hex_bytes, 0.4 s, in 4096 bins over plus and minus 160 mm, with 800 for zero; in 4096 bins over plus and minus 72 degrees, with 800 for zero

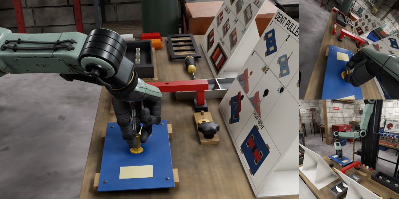R -56 477 907, -1 100 -1, 48 1 88, 10, tips 18 41 148, 31 70 150, 8 70 149, -14 49 72. Camera 534, -2 39 92, 100 5 0

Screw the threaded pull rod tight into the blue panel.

8077FA803805806BBAFFF80080080080080080080080080080080A7DB
